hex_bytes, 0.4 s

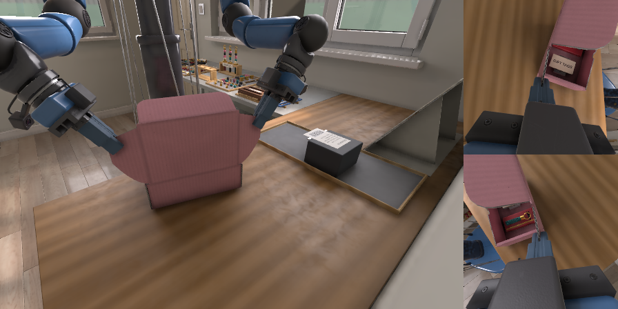R -229 218 388, 58 81 11, 18 0 -98, 2. L 62 218 500, -50 81 -31, -52 0 86, 2. Base. Camera 1158, 0 53 85, 100 0 0

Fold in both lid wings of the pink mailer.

8147418095E980BAD0FFF81E8B7815A057ED523FEB800800800
